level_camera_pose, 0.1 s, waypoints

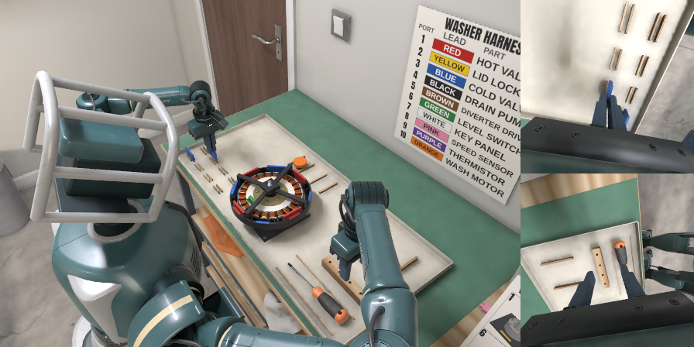R 146 721 487, -1 100 1, -83 0 -56, 46. L -222 818 1038, 0 100 0, -83 0 -56, 5. Base. Camera 878, -5 67 74, 100 7 0
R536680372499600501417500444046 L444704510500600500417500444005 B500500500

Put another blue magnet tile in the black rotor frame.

R537680372499600501417500444046 L453683502500600500416500445000
